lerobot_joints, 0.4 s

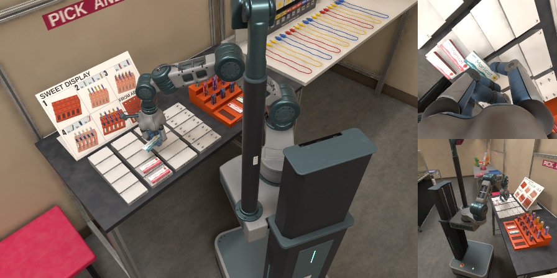R joints 26 -100 37 76 4 63 125, 355 390 939, 6 7 -100, 58 -81 -3, 0, tips 0 23 127, 21 0 160, 0 -18 94, -23 0 160. Torso joints 574. Base. Camera -615 425 1875, 68 -18 -71, -31 -95 -6
{"j1.pos": 25.9, "j2.pos": -100.2, "j3.pos": 36.6, "j4.pos": 76.0, "j5.pos": 4.3, "j6.pos": 62.6, "j7.pos": 124.7, "grip.pos": 0, "thumb_x.pos": 0.0, "thumb_y.pos": 23.1, "thumb_z.pos": 126.7, "index_x.pos": 21.0, "index_y.pos": 0.0, "index_z.pos": 159.5, "middle_x.pos": 0.0, "middle_y.pos": -17.6, "middle_z.pos": 93.8, "ring_x.pos": -22.7, "ring_y.pos": 0.0, "ring_z.pos": 160.2, "t1.pos": 574.4, "forward.pos": 0.0, "left.pos": 0.0, "turn_left.pos": 0.0}

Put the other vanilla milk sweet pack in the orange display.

{"j1.pos": 35.8, "j2.pos": -102.9, "j3.pos": 30.2, "j4.pos": 86.8, "j5.pos": 3.0, "j6.pos": 59.4, "j7.pos": 100.3, "grip.pos": 0, "thumb_x.pos": 0.0, "thumb_y.pos": 28.4, "thumb_z.pos": 120.5, "index_x.pos": 4.8, "index_y.pos": 0.0, "index_z.pos": 152.0, "middle_x.pos": 0.0, "middle_y.pos": -22.6, "middle_z.pos": 94.3, "ring_x.pos": -4.8, "ring_y.pos": 0.0, "ring_z.pos": 152.4, "t1.pos": 574.8, "forward.pos": 0.0, "left.pos": 0.0, "turn_left.pos": 0.0}
